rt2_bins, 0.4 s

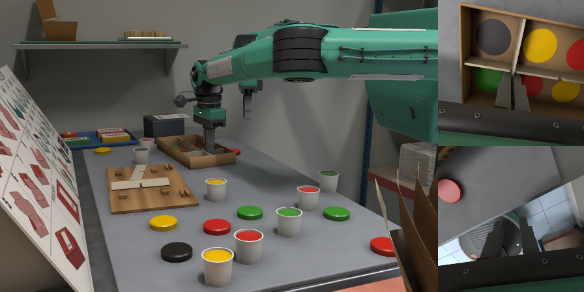R 443 -323 105, 0 0 -100, -14 -99 0, 24. L 588 -161 38, 0 0 -100, 28 -96 0, 2. Base. Camera 770 993 332, -17 -96 -23, -98 18 0

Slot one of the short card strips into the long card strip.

0 128 128 128 128 128 128 199 128 128 130 128 128 128 204 128 128 128
